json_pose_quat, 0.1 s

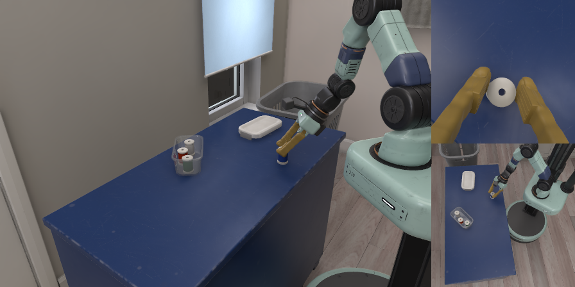R 176 -283 50, 52 -25 -81, -42 -91 2, 29. Camera 579 486 502, -23 -86 -46, -96 27 -3
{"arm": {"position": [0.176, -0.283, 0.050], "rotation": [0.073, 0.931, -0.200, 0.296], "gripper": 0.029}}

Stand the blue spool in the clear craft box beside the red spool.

{"arm": {"position": [0.178, -0.284, 0.064], "gripper": 0.027}}
